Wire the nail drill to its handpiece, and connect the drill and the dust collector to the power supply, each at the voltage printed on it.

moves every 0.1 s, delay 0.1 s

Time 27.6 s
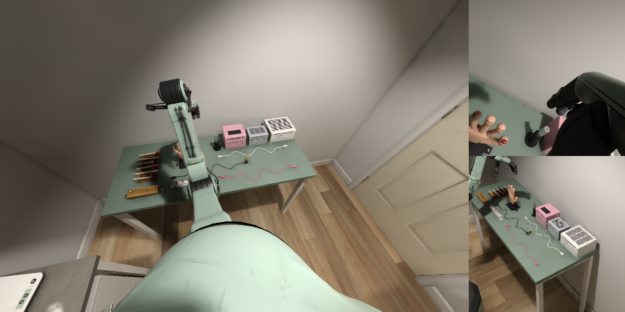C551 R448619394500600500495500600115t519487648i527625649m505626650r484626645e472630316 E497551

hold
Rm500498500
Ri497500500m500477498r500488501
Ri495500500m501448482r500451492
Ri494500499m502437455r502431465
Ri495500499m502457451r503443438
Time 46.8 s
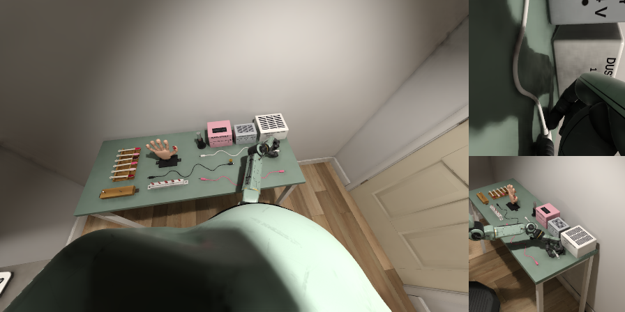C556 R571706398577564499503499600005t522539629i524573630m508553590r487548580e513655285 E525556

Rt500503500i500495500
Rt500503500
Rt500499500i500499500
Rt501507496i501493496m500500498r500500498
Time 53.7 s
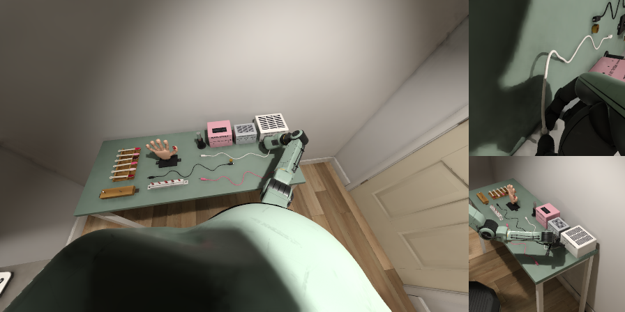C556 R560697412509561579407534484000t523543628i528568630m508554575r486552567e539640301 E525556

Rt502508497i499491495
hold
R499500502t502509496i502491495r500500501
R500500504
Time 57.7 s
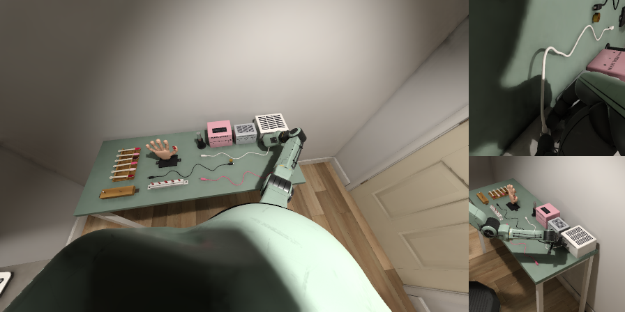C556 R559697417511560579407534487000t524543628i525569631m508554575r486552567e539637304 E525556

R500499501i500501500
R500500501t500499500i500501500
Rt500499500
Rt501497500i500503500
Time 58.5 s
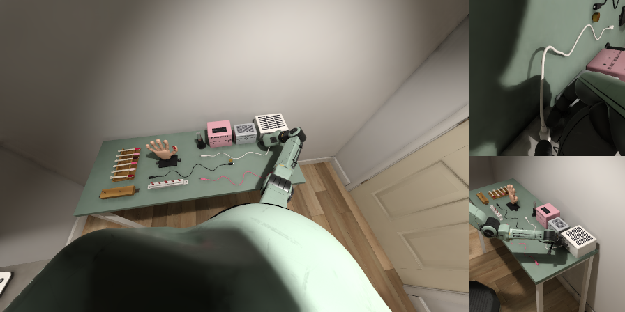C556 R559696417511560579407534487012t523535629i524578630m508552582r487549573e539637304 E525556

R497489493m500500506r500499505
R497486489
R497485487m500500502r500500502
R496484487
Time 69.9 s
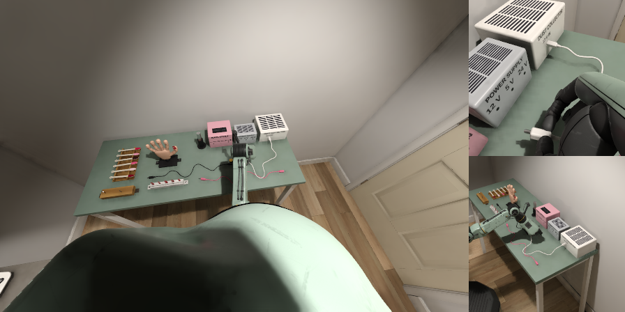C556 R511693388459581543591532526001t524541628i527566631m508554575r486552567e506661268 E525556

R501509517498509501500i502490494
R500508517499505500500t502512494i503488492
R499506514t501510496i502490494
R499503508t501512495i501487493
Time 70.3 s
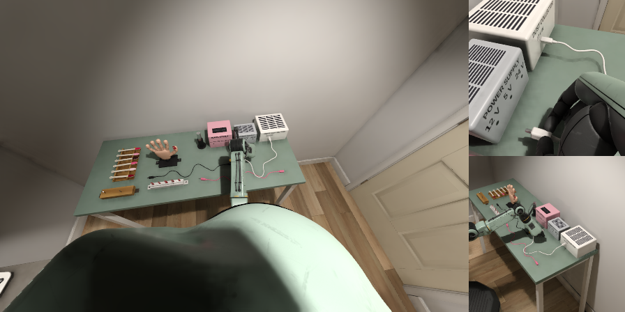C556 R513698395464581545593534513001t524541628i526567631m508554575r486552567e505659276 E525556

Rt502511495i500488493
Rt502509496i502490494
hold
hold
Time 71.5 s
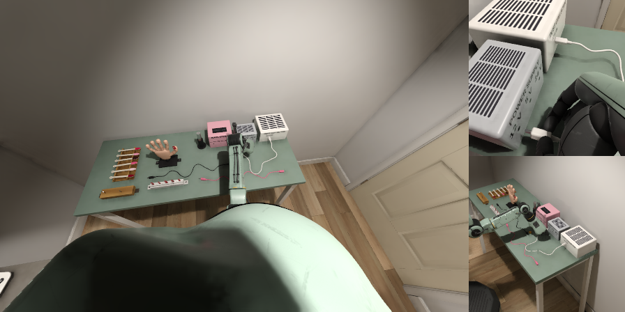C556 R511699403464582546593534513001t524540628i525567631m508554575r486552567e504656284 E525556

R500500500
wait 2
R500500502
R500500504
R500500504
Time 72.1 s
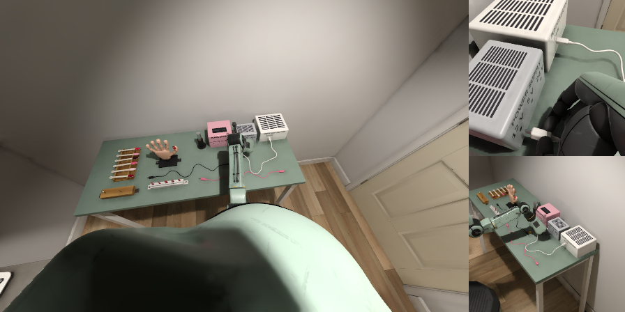C556 R511699404464582546593534513001t524540628i525567631m508554575r486552567e504656285 E525556

R500500504
R499500503
R499499503
R499499503500500501500
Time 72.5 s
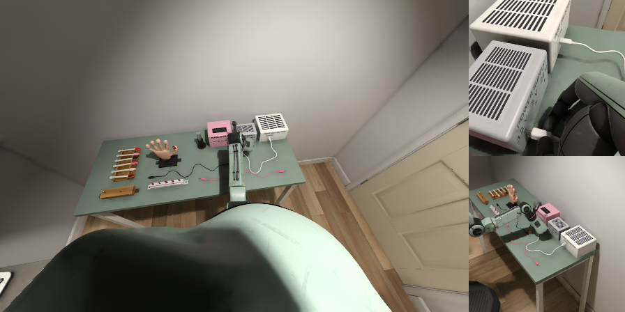C556 R510699405464582545593534512001t524540628i525567631m508554575r486552567e504655286 E525556

R499500504t502511495i502488493
Rt502514494i502487492
Rt502516493i502485490
Rt503518492i503483489
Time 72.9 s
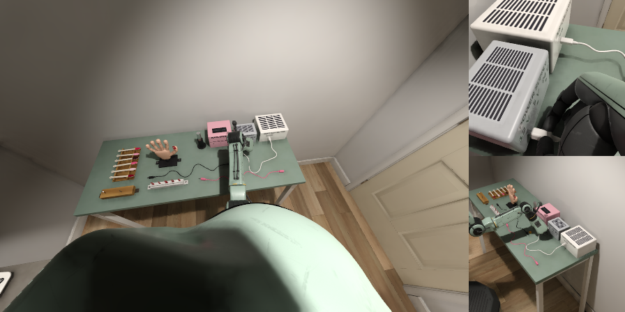C556 R510699406464581545593535512001t523541628i526567631m508554575r486552567e504655287 E525556

Rt504519490i504481487
R498499502t504520489i504480486
R498499503
R497499504
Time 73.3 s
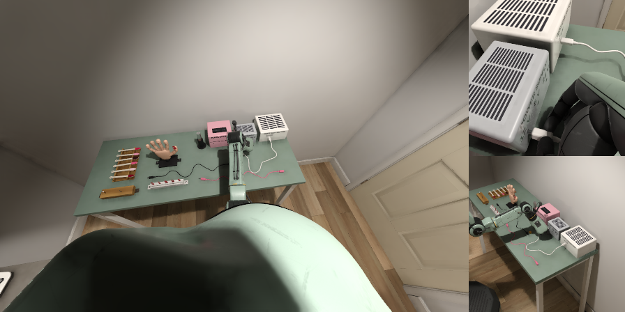C556 R510699406464581546593535512001t523541628i525567631m508554575r486552567e504655287 E525556

R497499505
R497499505
hold
hold
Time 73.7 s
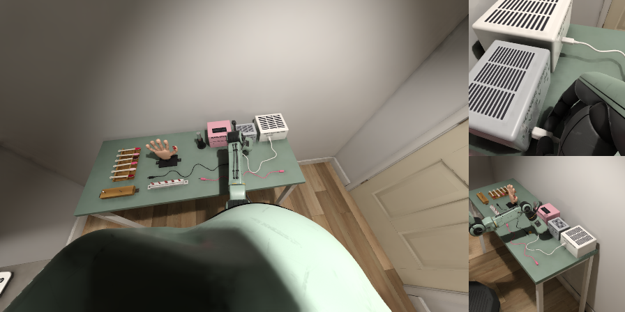C556 R510699407464581545593535512001t524541628i525567631m508554575r486552567e504654288 E525556

hold
R499499506
R500499508
R500499508
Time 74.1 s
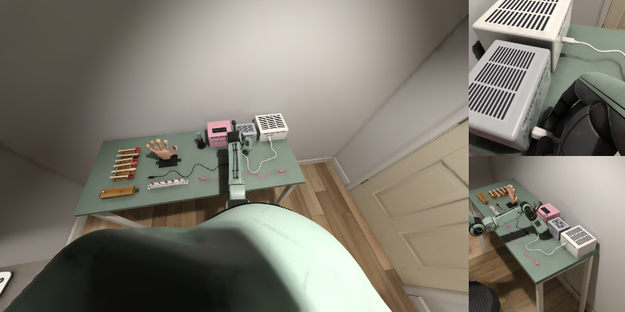C556 R510699407464581545593535512001t523541628i525567631m508554575r486552567e504654288 E525556

R499499509
R498499509
R498499507
R498499508
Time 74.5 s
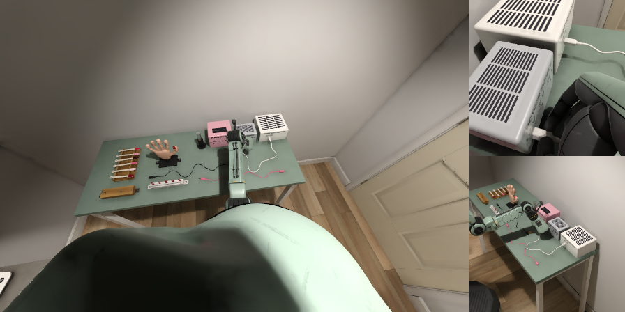C556 R510699408464581545593535512001t523541628i525567631m508554575r486552567e504654290 E525556

hold
Rt503521489
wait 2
R499499504
R499500502
R500500499
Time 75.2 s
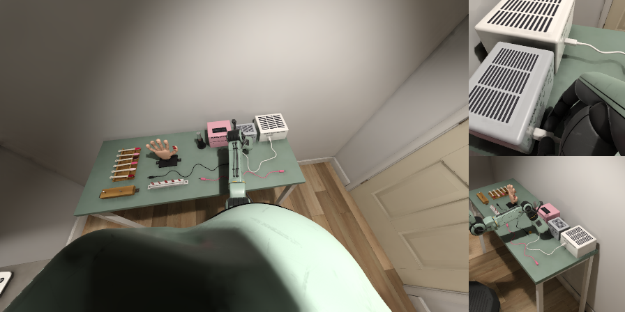C556 R510699409464581546593535512001t522541628i525567631m508554575r486552567e504654290 E525556

R500500497
Rt503519490i504481488
Rt502515492i503484490
Rt502518491i504483489
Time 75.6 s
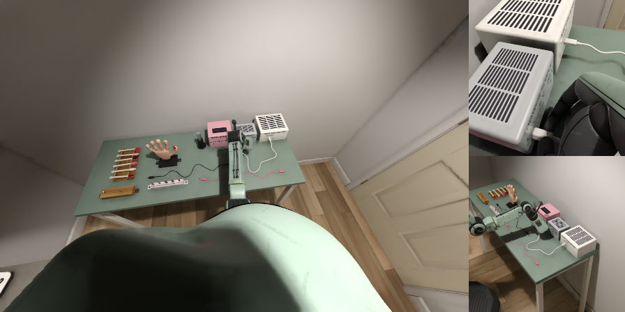C556 R510699407464581546593535512001t522541629i525567631m508554575r486552567e504654288 E525556

Rt502520489i503481487
R500500499t501516492i502484490
R500500499t501506498i501494497
R500500500t500499500i501500500
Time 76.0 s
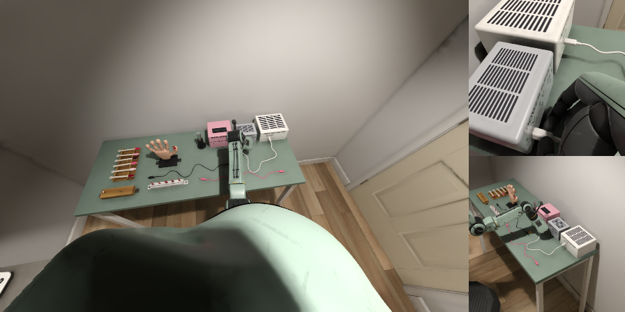C556 R510699407464581546593535512001t523541628i526567631m508554575r486552567e504654288 E525556

R500500501i500501500
Rt500499500
Rt501499500i500501500
Rt501497500i500503500
Rt501493500i499509499m500499504r500498504
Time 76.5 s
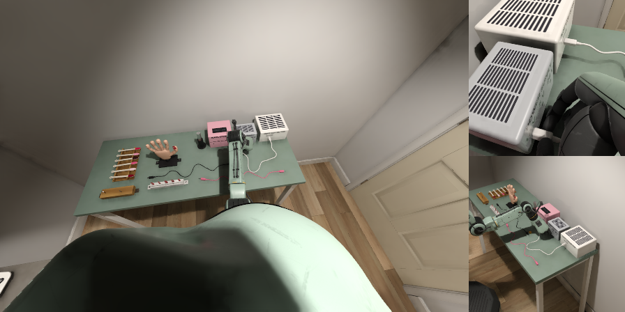C556 R510699408464581545593535512004t522539629i526569632m508554575r486552567e504654289 E525556

R500499500t500493501i498509499m500498508r500497507
R501495499t499497500m500498509r500497508
R503492498t499501500i499501500m500500508r500499507
R506489495t499503500m500500506r500500505
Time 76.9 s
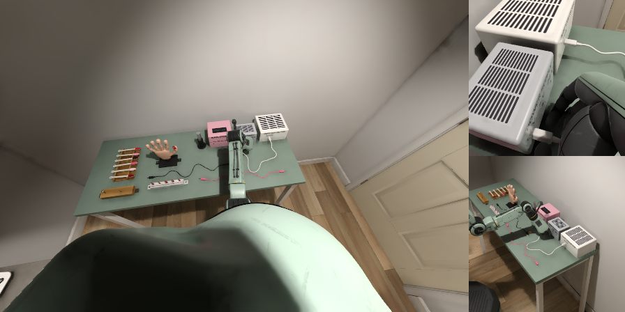C556 R510698408464581546593535512014t523532629i524578631m508552583r487549574e504654289 E525556

R507486491t500502500r500500503
R507485489r500500502
R507484489m500500501
R507486491
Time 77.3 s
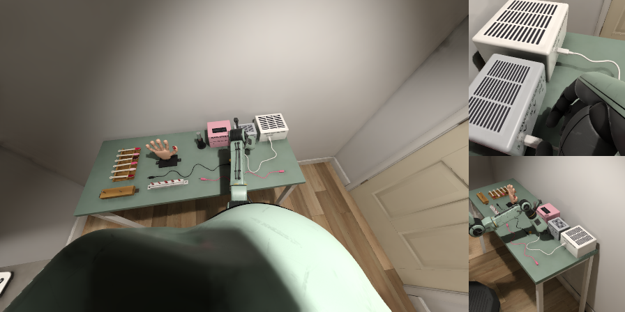C556 R513692404464581546593535512011t522535629i524577631m508552589r487549579e505655286 E525556

R506490493
R503495496
hold
hold
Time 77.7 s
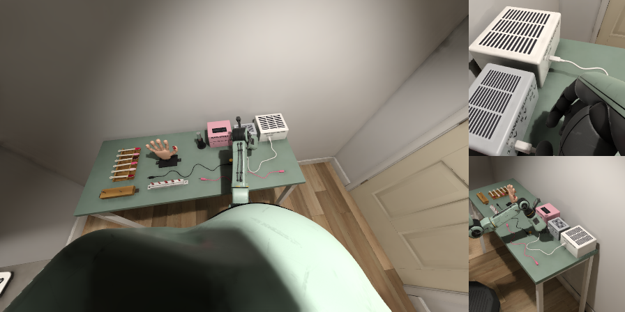C556 R515687401464581546593535512011t522535629i524577631m508552589r487549580e506656284 E525556

R499494499500498499500t500498500i499502500
R498489498499496497500i499503500
R497489496498494494500t500498500
R495492495497492492500
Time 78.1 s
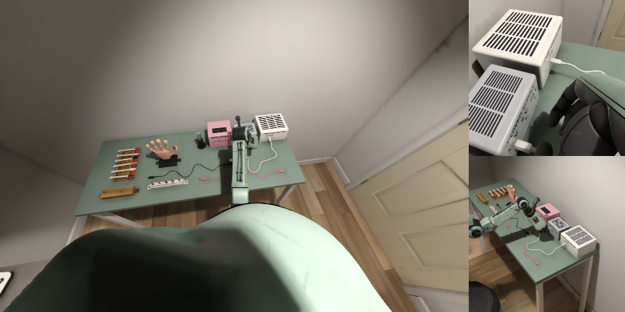C556 R515685400464582544593533515013t522534629i523579631m508552589r487549580e506656285 E525556

R494495494496489490500
R494496494495488488500
R494497493495487488500
R494498493496487488500
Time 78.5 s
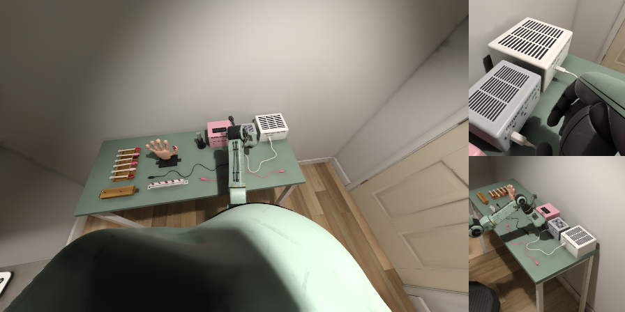C556 R513683397471590534594520528014t522533629i523580631m508552589r487549580e504656284 E525556

R493499493496487488500
R493500493496487488500
R494501493495487488500
R494501493495487488500
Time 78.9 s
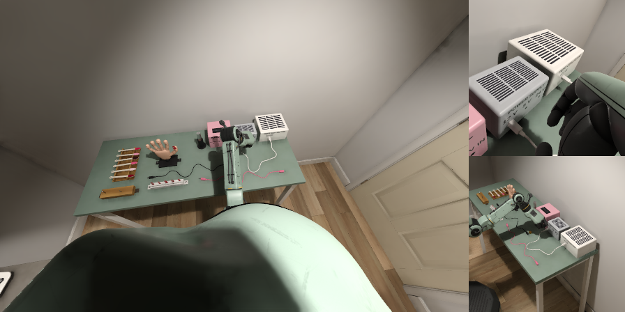C556 R510682394483596523589505546014t522533629i523580631m508552589r487549580e502657282 E525556

R494501494496488488500
R493501494496487488500
R494502493496487488500
R494503493496487489500
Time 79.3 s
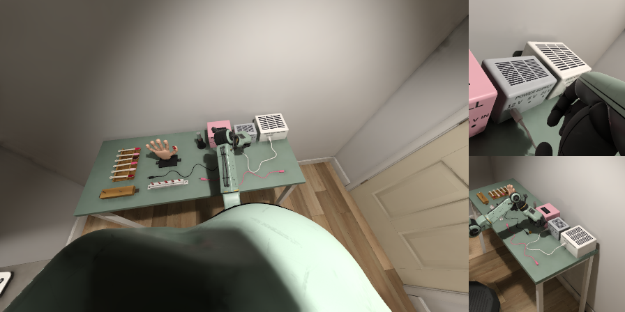C556 R508683391498599514577493563014t522533629i523580631m508552589r487549580e500658280 E525556

R494502494495487489500
R494502494495488488500
R493503494496488488500
R494503494496487488500
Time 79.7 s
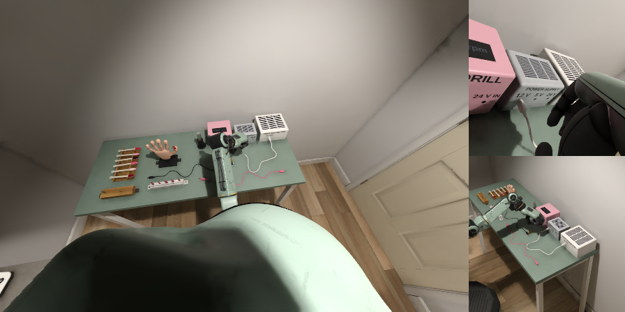C556 R506684387514599508562485577014t522533629i523580631m508552589r487549580e499659277 E525556

R494503493496487488500
R494503493496487488500
R493505494495487488500
R493505494495487488500
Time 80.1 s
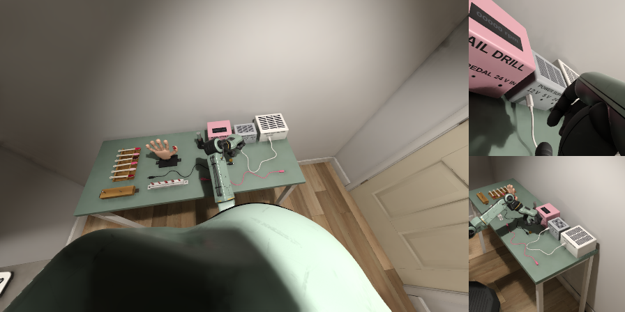C556 R504685384531595506541481589014t522533629i523580631m508552589r487549580e498660272 E525556

R494505493496487488500
R494505493496487489500
R493506493496487489500
R493506493496487488500
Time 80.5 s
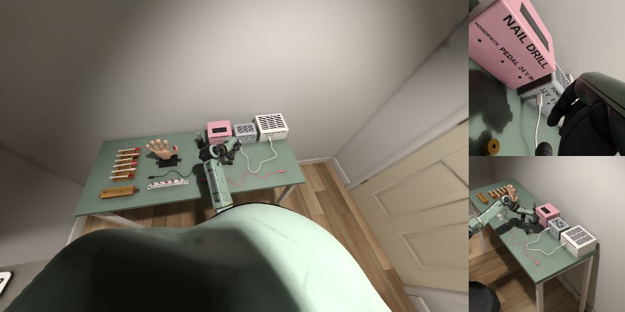C556 R502687382547588507519482597014t522533629i523580631m508552589r487549580e498661268 E525556

R493507493495488488500
R493508493495488488500
R493510492496487489500
R494510492496488489500
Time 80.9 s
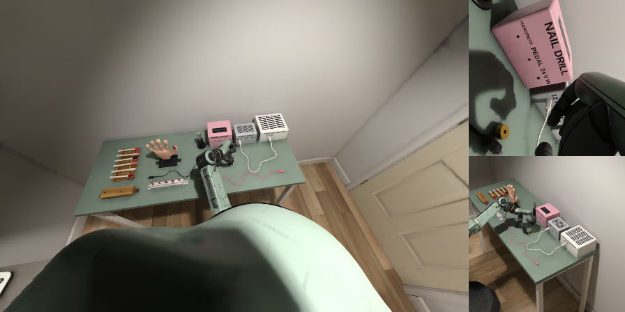C556 R499690379561578512497488599014t522533629i523580631m508552589r487549580e498662263 E525556

R494509494497489490500
R494511495497490491500
R495511496497492493500
R497511496497493494500
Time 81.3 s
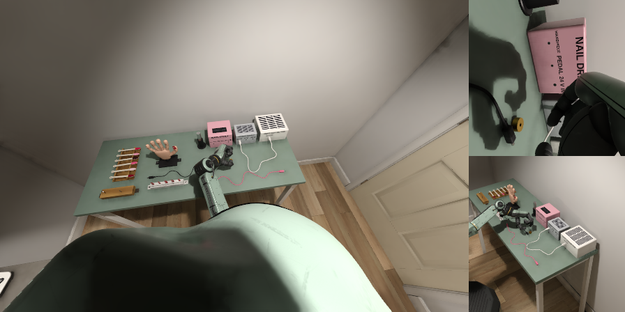C556 R497694376570569519478495597014t522533629i523580631m508552589r487549580e499663258 E525556

R498511497498495496500
R499511498499498498500
R499507499
hold
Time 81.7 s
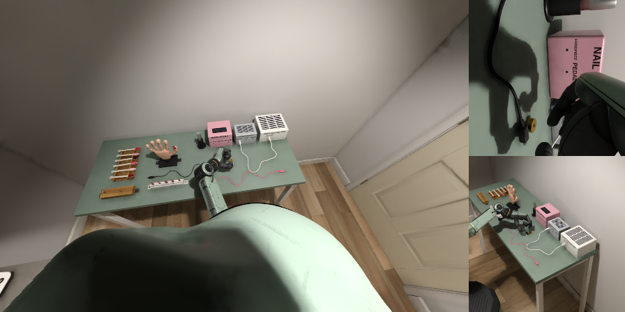C556 R496698375573564522471500596014t522533629i523580631m508552589r487549580e500664256 E525556

R500500500
hold
R500501500
R499505499500499500500
R497508497500498500500
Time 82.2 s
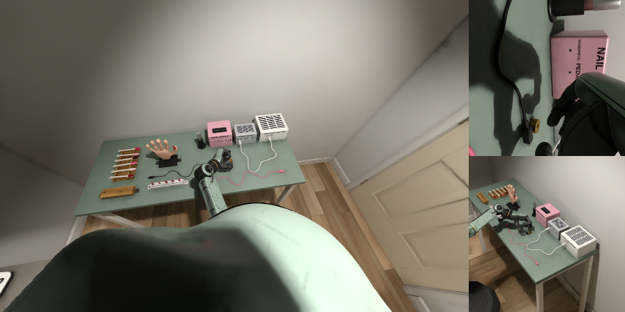C556 R496700375573565522471500596014t522533629i523580631m508552589r487549580e500664256 E525556

R497510496501498500500
R497510497
R499510498
R501508500
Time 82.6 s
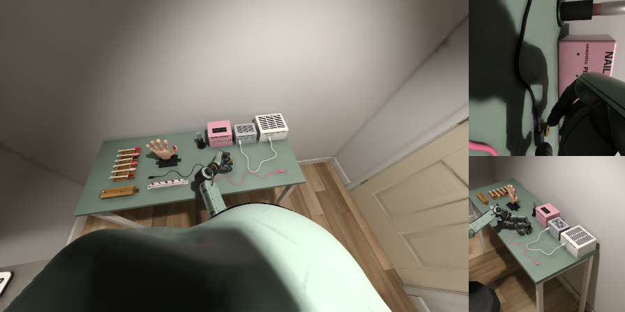C556 R494704374573564524469499595014t522533629i523580631m508552589r487549580e500664254 E525556

R503506500
R504503500
R503503500
R501503500
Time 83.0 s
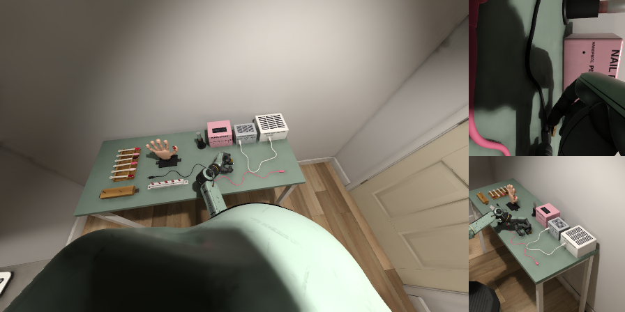C556 R496706374573564524469499595014t522533629i523580631m508552589r487549580e501664253 E525556

R501502500
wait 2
Rt500503500i500496500
Rt501505500i501495500
Ri501495500
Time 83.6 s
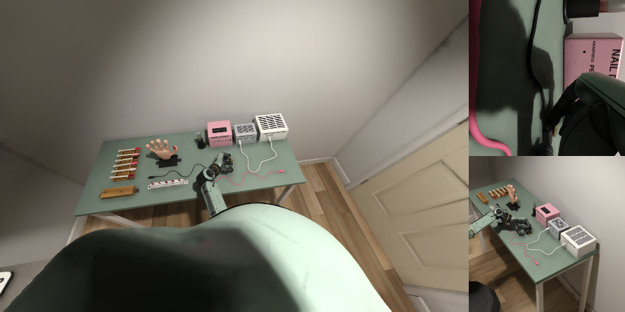C556 R496707374573564525469499595012t522534629i523579631m508552589r487549580e501664253 E525556

R500502500t500502500i501495500
Rt500501500i501495500
Rt500501500i501495500
Rt500502500i501495500
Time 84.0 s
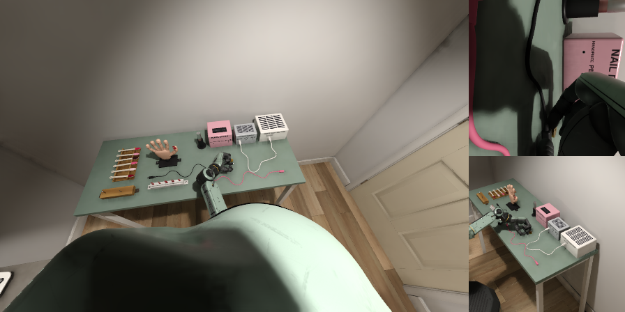C556 R496706374572564525469499595006t522538629i524574631m508552589r487549580e501664253 E525556

R501503499t500503500i501495500
Ri501494500
Rt500503500
Rt500499499i500499499
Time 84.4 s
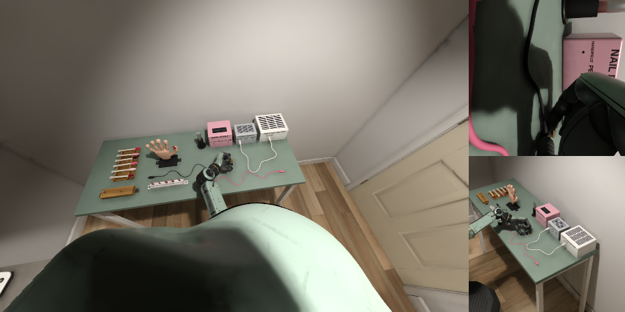C556 R496706374572564525469499595002t522540629i525570631m508552589r487549580e501664254 E525556

Rt501507496i501493495m500500498r500500498
Rt502515492i503485491m500499496r500500496
Rt503520489i504481489
Rt503519490i503482490m500500496r500500497
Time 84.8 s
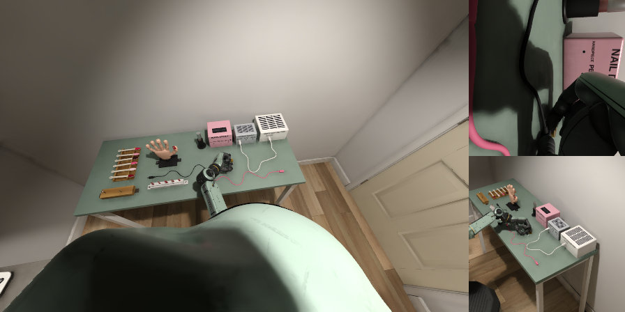C556 R496706374572564525469499595000t522542628i526568629m508552587r487549577e501664253 E525556

Rt503520489i503481489m500500496r500500497
Rm500500496r500500497
Rm500500496r500501497
Rm500500496r500501497
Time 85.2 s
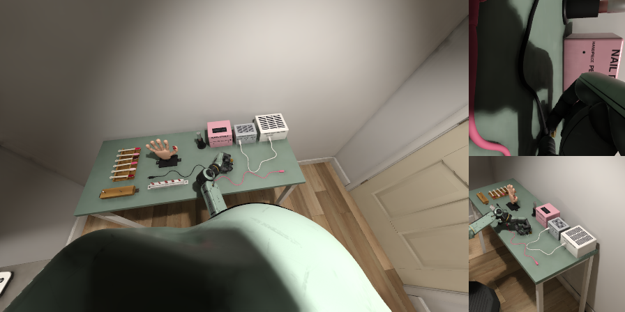C556 R496706374572564525469499595000t521542628i525568630m508552582r487549573e501664253 E525556

R501501499
R501497498m500501497r500501497
R501493498
R500489497t504517491i503485491m500501498r500501497
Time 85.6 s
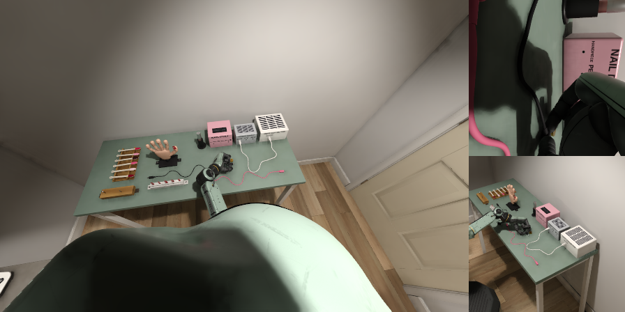C556 R496706373572564524469499595000t521542628i524568630m508552577r486550569e501664253 E525556

R501485496t503513494i502488494m500501498
R504480496499499499500t503509496i501492496m500501498r500501498
R513477496499495499500m500501499
R525477497498491498500r500501500
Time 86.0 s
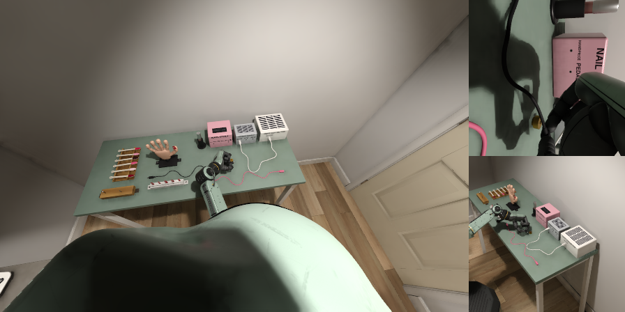C556 R497698372572564525467500594000t522542628i525568630m508554575r486552566e502664251 E525556

R533481499498488497500t502510495i502491495
R537487501498486496500t502512494i502489494m500500501
R537491503498486496500t502515493i502487493
R534493504499486497500t503517491i503485491
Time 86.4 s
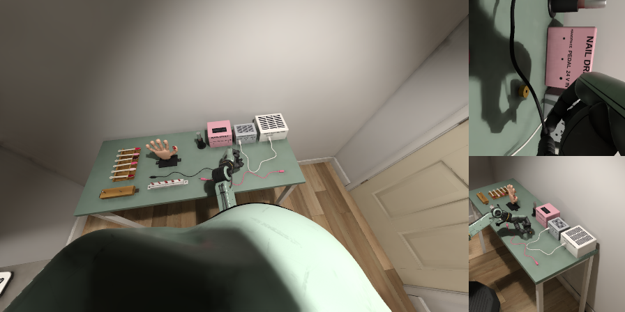C556 R512691372569562537449505586000t522542628i525568630m508554575r486552567e505665244 E525556

R532495504499487497500t504519490i504483490
R531497505498487496500t504521488i504481488
R529498506498487496500
R529499507498487496500
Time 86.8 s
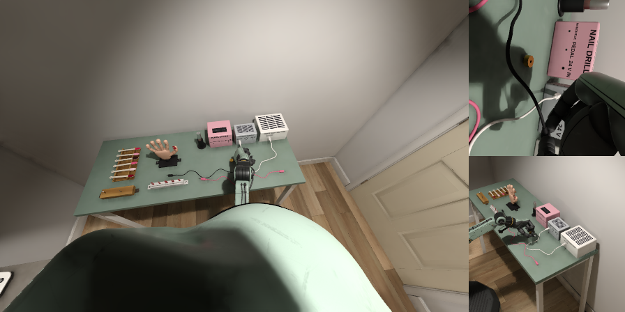C556 R526688375563560549433510574000t522542628i525568631m508554576r486552567e505665242 E525556

R530499507498486496500
R532498508498484496500
R534499508497483496500
R535499509497483496500
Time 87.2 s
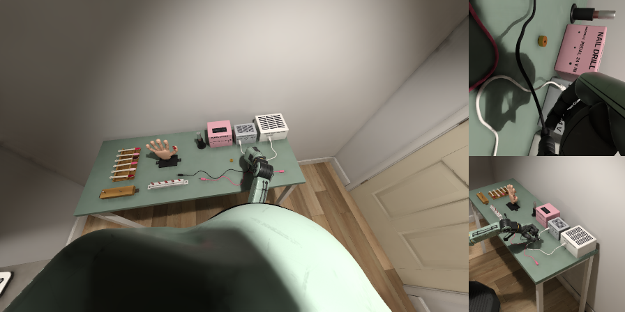C556 R539688378554558561419516556000t522542628i525568631m508554576r486552567e507664248 E525556

R532498509498483496500
R526497509498482496500
R513495510497482496500
R496492511496483495500
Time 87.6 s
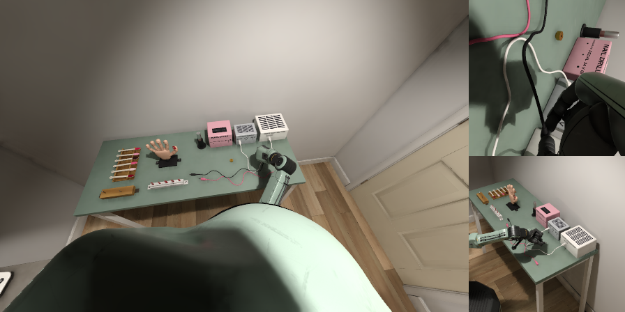C556 R551687383539557572408523531000t522542628i525568631m508554576r486552567e515663261 E525556

R480491512496483495500
R467489512497483496500
R464490514497484497500
R467492517498486497500
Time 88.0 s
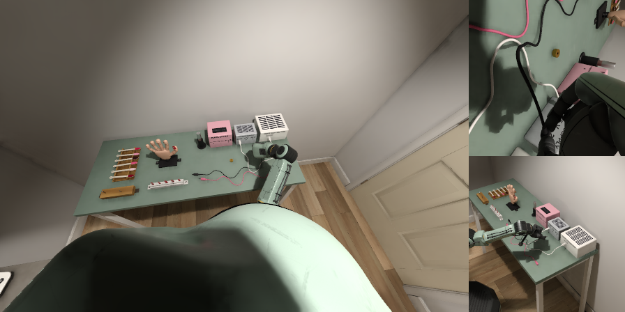C556 R540683388523559578405530505000t522542628i525568631m508554576r486552567e519660270 E525556

R474498521498488497500
R483504523498490498500
R490506522499494500500
R495507519500498500500
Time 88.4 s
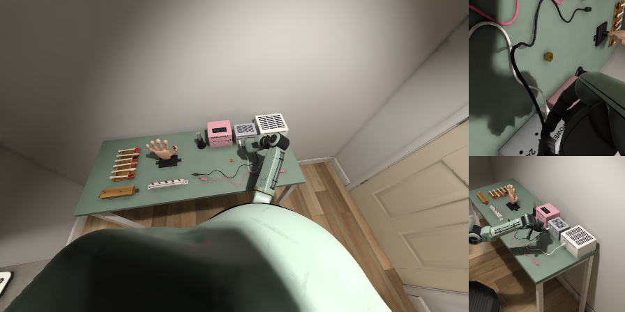C556 R530683398512560579407534488000t522542628i525568631m508554576r486552567e520656281 E525556

R497505513
hold
Rt505519489i503483489
Rt504515492i502487492m500501499
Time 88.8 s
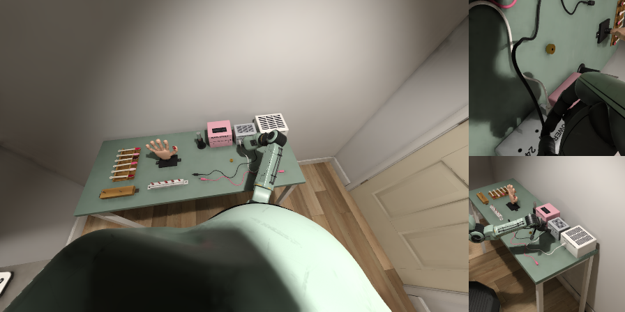C556 R528685402511560579407534487000t522542628i525568631m508554576r486552567e521654285 E525556

Rt503511495i501491495m500501498r500501499
Rt503509495i501492496m500500499
R500500500500499500500r500499500
R501502501m500499501r500499501
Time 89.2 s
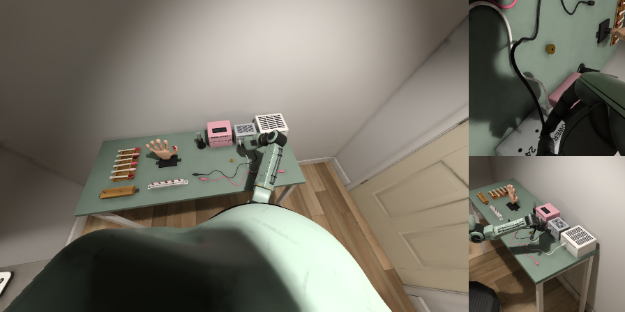C556 R528685402511560579407534487001t523542628i524568631m508555574r486553566e520654285 E525556

R503507502
R505513503
R505516504
R505516505
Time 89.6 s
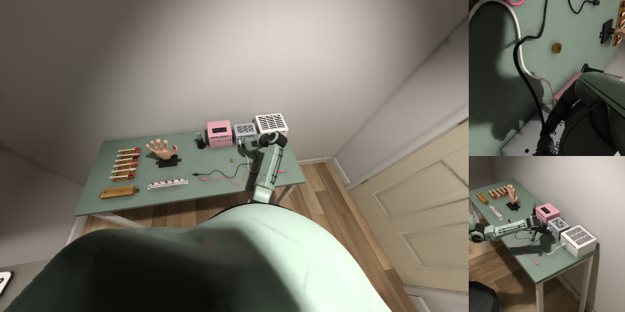C556 R530689403511560579407534486000t524542628i524568630m508554575r486552567e521654286 E525556

R505515506
R504513507t502512494i502490495m500500501
R503511508t501511495i501491496
R501507508t501513493i502489494
